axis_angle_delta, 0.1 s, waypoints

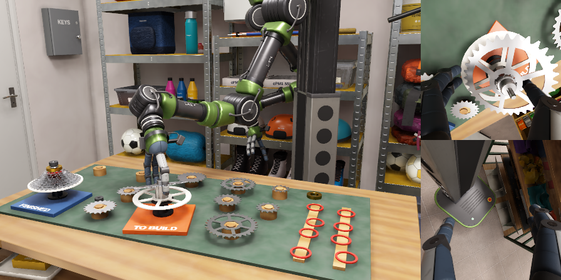R 92 -143 844, -4 56 -82, 63 66 42, 126, tips 0 -75 146, 12 74 147, -12 74 147. L 507 589 992, -3 14 -99, -36 92 14, 102, tips 0 60 146, 12 -59 147, -12 -59 147. Base. Camera 427 1541 1352, -6 -97 -24, -100 7 -2

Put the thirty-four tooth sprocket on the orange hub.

right position: 0.0 -0.1 0.0; rotation: 1.00 -0.09 -0.03 0.1; index: 0.0 0.0 0.0; middle: 0.0 0.0 0.0
left position: 0.0 -0.1 0.4; rotation: 0.96 0.24 0.12 5.3; gripper: 10.2; thumb: 0.0 0.0 0.0; index: 0.0 -0.1 0.0; middle: 0.0 -0.1 0.0
base: 0.0 0.0 0.0
